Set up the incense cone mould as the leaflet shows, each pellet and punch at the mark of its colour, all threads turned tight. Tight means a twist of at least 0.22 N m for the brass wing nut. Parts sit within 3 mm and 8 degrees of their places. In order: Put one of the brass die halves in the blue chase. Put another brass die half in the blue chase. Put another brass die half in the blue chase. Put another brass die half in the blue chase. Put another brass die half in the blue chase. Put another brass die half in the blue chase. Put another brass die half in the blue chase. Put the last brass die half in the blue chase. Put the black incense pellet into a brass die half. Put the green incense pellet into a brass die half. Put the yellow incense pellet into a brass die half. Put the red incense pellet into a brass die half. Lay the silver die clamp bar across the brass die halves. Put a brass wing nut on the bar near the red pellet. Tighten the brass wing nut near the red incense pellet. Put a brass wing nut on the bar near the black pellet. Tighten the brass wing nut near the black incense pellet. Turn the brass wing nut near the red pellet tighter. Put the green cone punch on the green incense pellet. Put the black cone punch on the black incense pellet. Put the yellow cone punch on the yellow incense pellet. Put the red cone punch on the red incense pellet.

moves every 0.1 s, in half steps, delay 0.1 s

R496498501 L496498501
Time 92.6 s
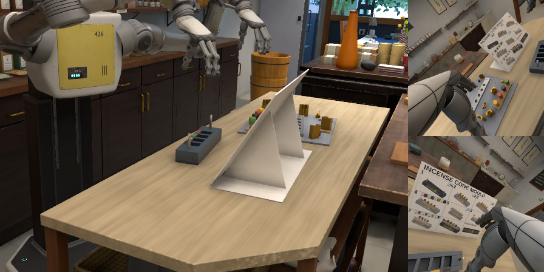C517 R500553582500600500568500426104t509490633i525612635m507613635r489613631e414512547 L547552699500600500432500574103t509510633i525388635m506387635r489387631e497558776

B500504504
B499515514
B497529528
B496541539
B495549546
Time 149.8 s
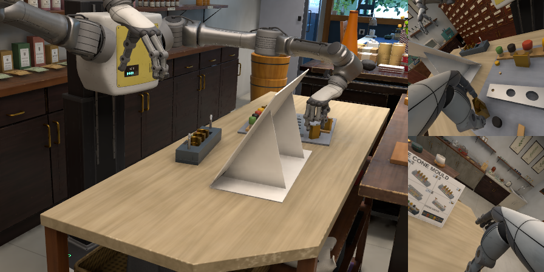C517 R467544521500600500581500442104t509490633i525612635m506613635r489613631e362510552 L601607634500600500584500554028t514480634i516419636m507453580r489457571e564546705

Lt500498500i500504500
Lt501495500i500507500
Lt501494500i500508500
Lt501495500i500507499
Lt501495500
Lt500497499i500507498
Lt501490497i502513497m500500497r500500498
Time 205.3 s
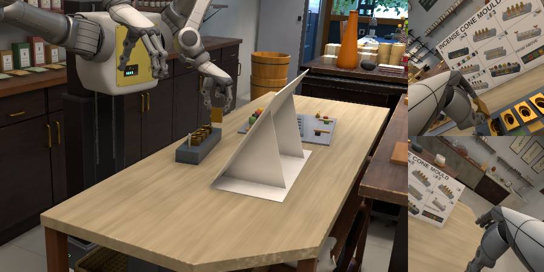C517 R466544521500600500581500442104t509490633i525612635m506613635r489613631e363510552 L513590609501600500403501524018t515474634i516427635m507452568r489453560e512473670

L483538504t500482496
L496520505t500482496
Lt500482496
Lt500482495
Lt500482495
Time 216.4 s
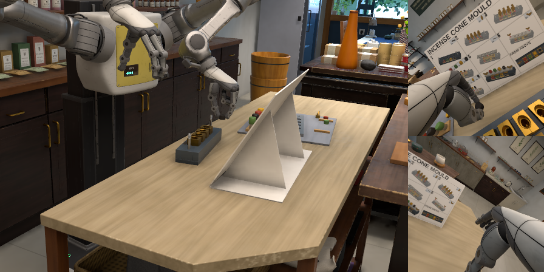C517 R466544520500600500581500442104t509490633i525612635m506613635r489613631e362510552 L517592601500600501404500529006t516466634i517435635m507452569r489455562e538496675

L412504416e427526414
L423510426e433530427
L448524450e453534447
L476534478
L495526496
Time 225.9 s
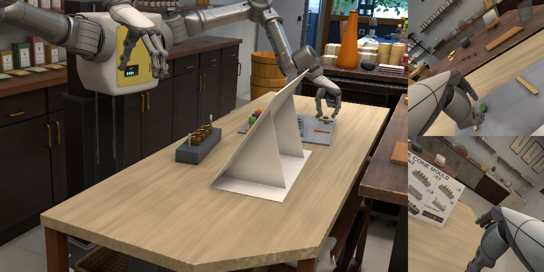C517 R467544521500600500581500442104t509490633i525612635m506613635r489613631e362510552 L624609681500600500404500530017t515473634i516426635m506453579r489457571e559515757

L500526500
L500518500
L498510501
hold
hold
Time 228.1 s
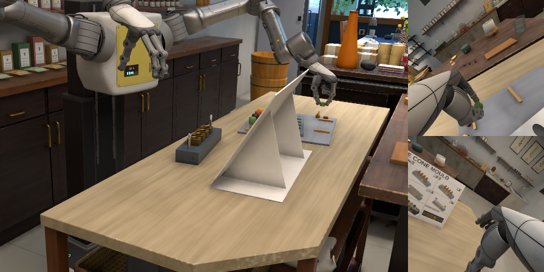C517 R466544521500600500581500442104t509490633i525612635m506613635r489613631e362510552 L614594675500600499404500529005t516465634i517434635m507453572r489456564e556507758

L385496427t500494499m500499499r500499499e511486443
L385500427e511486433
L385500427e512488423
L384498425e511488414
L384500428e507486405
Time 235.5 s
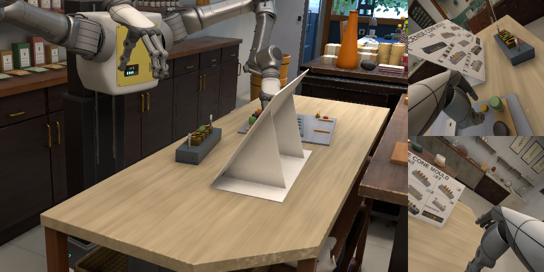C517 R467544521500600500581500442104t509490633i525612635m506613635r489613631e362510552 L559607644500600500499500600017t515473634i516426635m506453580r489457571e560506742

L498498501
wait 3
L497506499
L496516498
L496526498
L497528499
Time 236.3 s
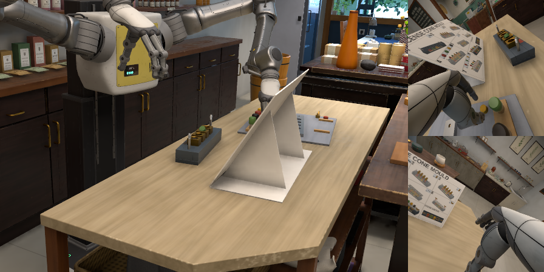C517 R466544521500600500581500442104t509490633i525612635m506613635r489613631e362510552 L559608643500600500499500600017t515473634i516426635m506453580r489457571e560508742

L498526501
L499520503
hold
hold
hold
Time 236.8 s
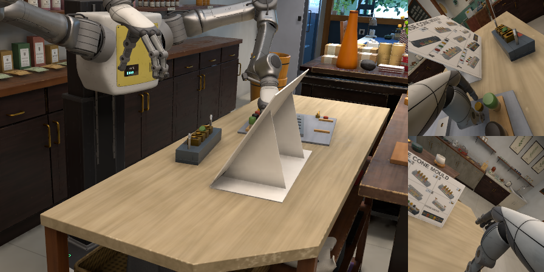C517 R467544521500600500581500442104t509490633i525612635m506613635r489613631e362510552 L558614643500600501498499600017t515473634i516426635m506453580r489457571e562514741

Lt500496500i500503500
Lt501495500i500504500
Lt501495500i500505500
Lt501496500i500505500
Lt500497500i500505500
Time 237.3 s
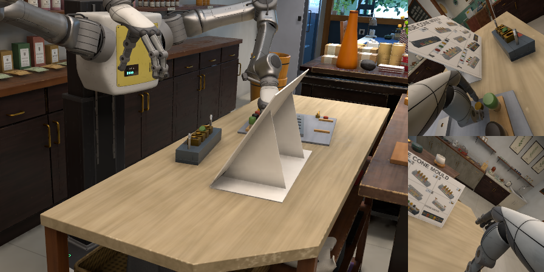C517 R467544521500600500581500442104t509490633i525612635m506613635r489613631e362510552 L558614643500600500498500600010t516467634i516430635m506453580r489457571e562514742

Li500502499
Lt501493498i501507498m500500498r500500498
Lt501493498m500500496r500500497
L498488501t501493498r500500497
L498466501t500494499m500500497r500500497
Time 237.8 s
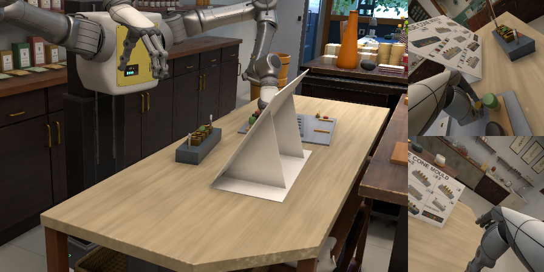C517 R467544521500600500581500442104t509490633i525612635m506613635r489613631e362510552 L558614643500600500498500600005t516465634i517433635m506453577r489457569e562514742

L491436497500492500500t500495499m500500497r500500497
L480414487500480500500t500495499m500500497r500500497
L459412467500466500500t500494498m500500497r500500497
L436428446500454500500t500494498m500500497r500499497e499482455
L419452431502446499500e505492413
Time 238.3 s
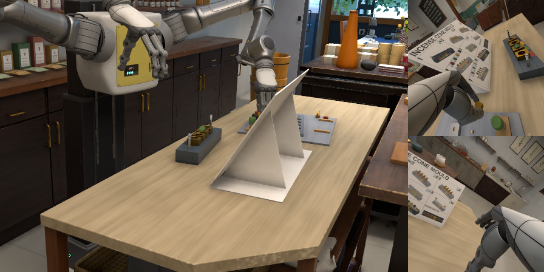C517 R466544521500600500581500442104t509490633i525612635m506613635r489613631e362510552 L553596638500600500481500598005t516465634i517433635m507453573r490457564e559505742

L415476424500444500500t500494499m500499497r500499499e505500380
L413494425499444498500t500494499r500498499e497502356
L413498425499442498500e482498340
L413500428499442498500e463494333
L412500426500444500500e444490334
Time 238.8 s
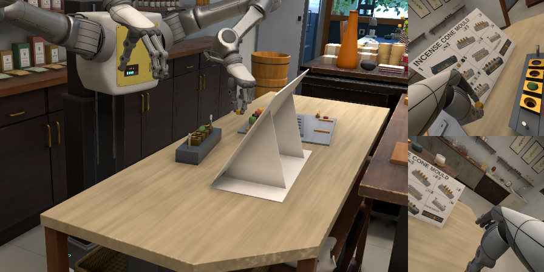C517 R467544520500600500581500442104t509490633i525612635m506613635r489613631e362510552 L531592618499600500435500576006t516465634i517433635m507452570r489454562e558503712

L410498425502444499500e423486333
L405498421502444499500e407492339
L407504422501450497500e402504354
L413510428501460497500e406516377
L433520445500474500500e428524411
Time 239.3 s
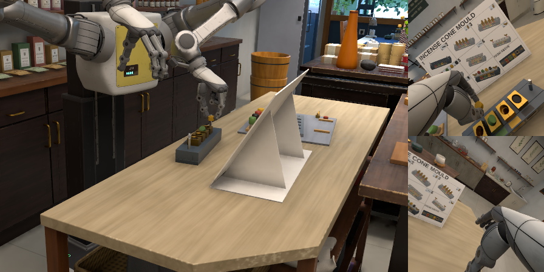C517 R466544520500600500581500442104t509490633i525612635m506613635r489613631e362510552 L508592598500600500407500537006t516465634i517433635m507452570r489454562e539501672

L463532472500488500500
L487530492
L498518501
hold
hold
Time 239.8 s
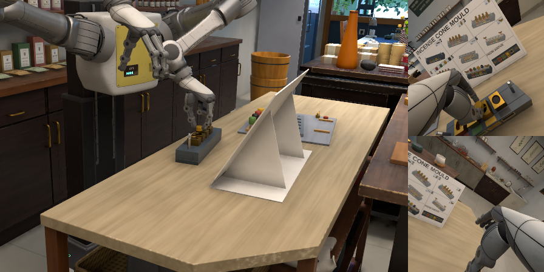C517 R467544521500600500581500442104t509490633i525612635m506613635r489613631e363510552 L501598592500600501404500529006t516465634i517433635m507452570r489454562e529506659

hold
hold
L499498503
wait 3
L499500503
L499504503
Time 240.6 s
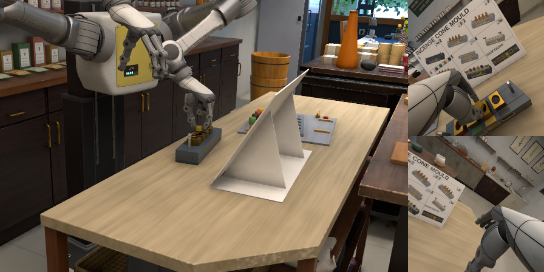C517 R467544521500600500581500442104t509490633i525612635m506613635r489613631e363510552 L501598592500600501404500529006t516465634i517433635m507452570r489454562e529507659

L499508503501500502500
L499510503
L499508503
L499508503
L499510503
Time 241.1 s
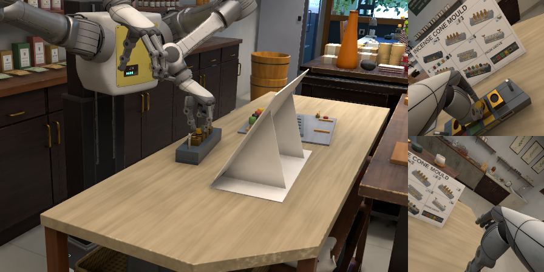C517 R467544521500600500581500442104t509490633i525612635m506613635r489613631e363510552 L501601592499600501404499529006t516465634i517433635m507452570r489454562e529508658

hold
L499498503
hold
hold
hold
hold
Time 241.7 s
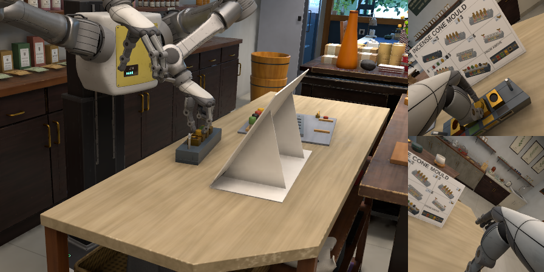C517 R467544520500600500581500442104t509490633i525612635m506613635r489613631e363510552 L501601592499600501404499529006t516465634i517433635m507452570r489454562e529509658

hold
Lt500495498i500504499
Lt500498500i500502500
Lt500501500i500499500
hold
Lt500501500i500499500
Li500499500
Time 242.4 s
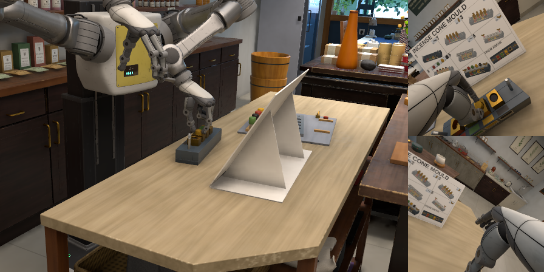C517 R466544521500600500581500442104t509490633i525612635m506613635r489613631e363510552 L501601592499600501404499529008t516466634i517432635m507452569r489454562e529509658

Lt500502500i500497500
Lt499506500i500493500m500500502r500501502
Lm500501505r500502505
Li499497500m500499505r500502507
L501496504m500501506r500501506
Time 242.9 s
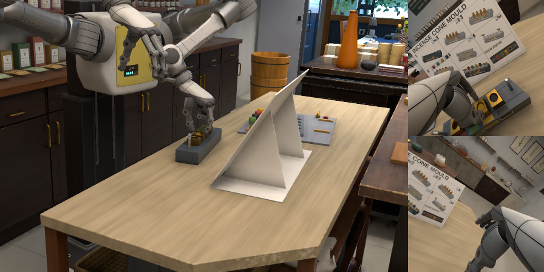C517 R467544521500600500581500442104t509490633i525612635m506613635r489613631e363510552 L501601592499600501404499529016t515471635i517426635m507452572r490455564e529509658

L508484512m500501505r500501504
L520470520m500501504
L546470542500496500500r500500501
L572482563500494500500m500500502r500500501
L592492579500492500500e564486580
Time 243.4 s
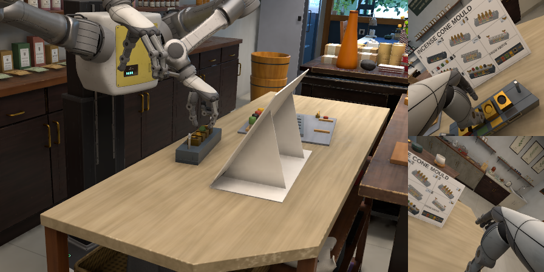C517 R466544520500600500581500442104t509490633i525612635m506613635r489613631e363510552 L506597596500600501404499528017t515473635i516425635m507453579r490457570e533506663

L599496583500492500500e565490589
L602498587500492500500e562494596
L600500588500490500500e557498599
L600500588502490499500e548498600
L602498587502488499500e542500601
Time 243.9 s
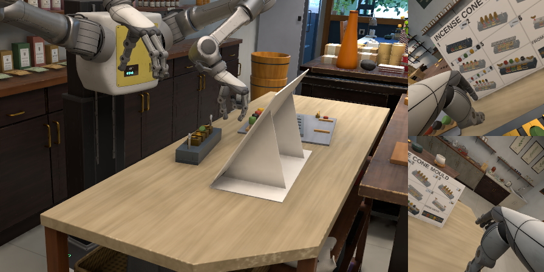C517 R467544521500600500581500442104t509490633i525612635m506613635r489613631e362510552 L531596617499600500402499522017t515473635i516425635m507454580r490457571e550503688

L601498585500488500500e534502604
L601498585499488498500e529502607
L600500588502490499500e523506605
L602498587502488499500e517508603
L602498587499488498500e509510599
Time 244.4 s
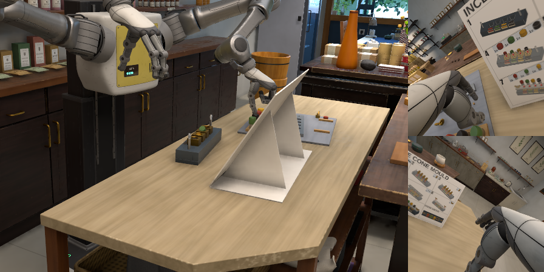C517 R467544521500600500581500442104t509490633i525612635m506613635r489613631e362510552 L557596639499600500401499512017t515473635i516425635m507454580r490457571e559503716

L602498587499488498500e503510596
L602498587500488500500e498510589
L601498585500488500500e496512581
L599498586499488498500e492512576
L600498588501490497500e490512569
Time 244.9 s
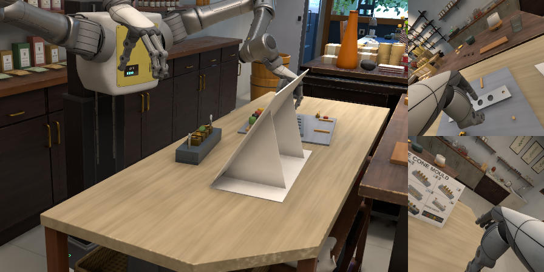C517 R467544521500600500581500442104t509490633i525612635m506613635r489613631e362510552 L584596660499600500400499501017t515473635i516425635m507454580r490457571e559505742

L602500587501490497500e490514559
L601498585499490498500e491512551
L602498587499490498500e491512544
L599500586499492498500e492514536
L588516576499492498500e499520520
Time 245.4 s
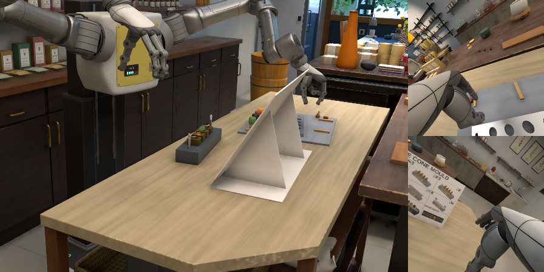C517 R467544521500600500581500442104t509490633i525612635m506613635r489613631e362510552 L611596683499600500400499492017t515473635i516425635m507454580r490457571e556508758

L576532565501494497500e505524508
L548544540501496497500
L521546517
L502532503
L497512499
